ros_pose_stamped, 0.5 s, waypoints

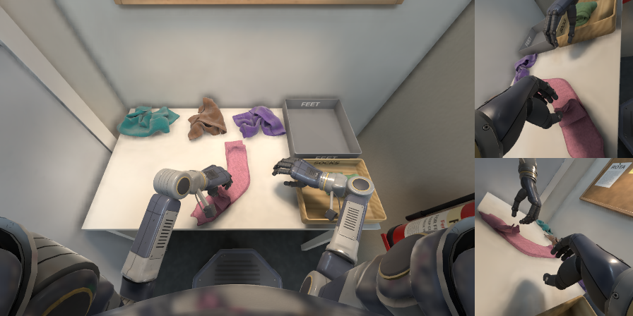R 406 -159 883, 29 50 -82, 42 71 57, 45, tips 15 16 124, 21 77 125, 4 77 125, -12 77 121, -28 79 109. L 360 57 881, 2 -1 -100, -67 75 -2, 26, tips 15 -26 124, 21 -67 125, 4 -68 126, -13 -68 122, -28 -71 109. Base. Head 0 58. Camera 101 0 1508, 53 0 -85, 0 -100 0
right_pose: {position: {x: 0.4061, y: -0.1592, z: 0.8826}, orientation: {x: 0.251, y: 0.920, z: 0.291, w: 0.078}}
right_gripper: {position: 0.0453}
right_thumb: {thumb_x: 0.0151, thumb_y: 0.0165, thumb_z: 0.1244}
right_index: {index_x: 0.0210, index_y: 0.0768, index_z: 0.1250}
right_middle: {middle_x: 0.0039, middle_y: 0.0767, middle_z: 0.1253}
right_ring: {ring_x: -0.0124, ring_y: 0.0771, ring_z: 0.1215}
right_little: {little_x: -0.0280, little_y: 0.0790, little_z: 0.1092}
left_pose: {position: {x: 0.3604, y: 0.0565, z: 0.8805}, orientation: {x: -0.357, y: 0.934, z: -0.007, w: 0.006}}
left_gripper: {position: 0.0264}
left_thumb: {thumb_x: 0.0147, thumb_y: -0.0262, thumb_z: 0.1241}
left_index: {index_x: 0.0208, index_y: -0.0675, index_z: 0.1252}
left_middle: {middle_x: 0.0040, middle_y: -0.0678, middle_z: 0.1255}
left_ring: {ring_x: -0.0127, ring_y: -0.0685, ring_z: 0.1219}
left_little: {little_x: -0.0278, little_y: -0.0706, little_z: 0.1093}
base: {forward: 0.0000, left: 0.0000, turn_left: 0.000}
head: {pan: -0.001, tilt: 1.012}

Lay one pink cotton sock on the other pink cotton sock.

right_pose: {position: {x: 0.4064, y: -0.1596, z: 0.8823}, orientation: {x: 0.251, y: 0.920, z: 0.291, w: 0.078}}
right_gripper: {position: 0.0455}
right_thumb: {thumb_x: 0.0151, thumb_y: 0.0166, thumb_z: 0.1244}
right_index: {index_x: 0.0203, index_y: 0.0767, index_z: 0.1256}
right_middle: {middle_x: 0.0038, middle_y: 0.0768, middle_z: 0.1252}
right_ring: {ring_x: -0.0124, ring_y: 0.0772, ring_z: 0.1214}
right_little: {little_x: -0.0279, little_y: 0.0790, little_z: 0.1091}
left_pose: {position: {x: 0.3436, y: 0.0717, z: 0.8694}, orientation: {x: -0.356, y: 0.934, z: -0.004, w: 0.001}}
left_gripper: {position: 0.0283}
left_thumb: {thumb_x: 0.0148, thumb_y: -0.0260, thumb_z: 0.1242}
left_index: {index_x: 0.0208, index_y: -0.0685, index_z: 0.1252}
left_middle: {middle_x: 0.0040, middle_y: -0.0688, middle_z: 0.1256}
left_ring: {ring_x: -0.0127, ring_y: -0.0686, ring_z: 0.1219}
left_little: {little_x: -0.0277, little_y: -0.0707, little_z: 0.1094}
base: {forward: -0.0001, left: -0.0001, turn_left: 0.000}
